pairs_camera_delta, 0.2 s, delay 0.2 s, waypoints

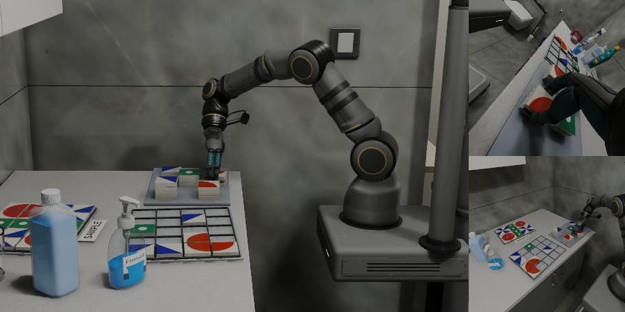R -47 44 1818, -1 96 28, -13 27 -95, 47, tips 13 10 105, 18 69 105, 3 69 105. Base. Camera 1490, 1 -96 -27

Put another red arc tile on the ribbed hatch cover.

position x=-6 y=-30 z=-19 rotation rx=+0.0 ry=-0.7 rz=-0.2 grip=-15 thumb thumb_x=+0 thumb_y=+10 thumb_z=-1 index index_x=+0 index_y=-7 index_z=-1 middle middle_x=+0 middle_y=-5 middle_z=-1 | base forward=+0 left=+0 turn_left=+0.0
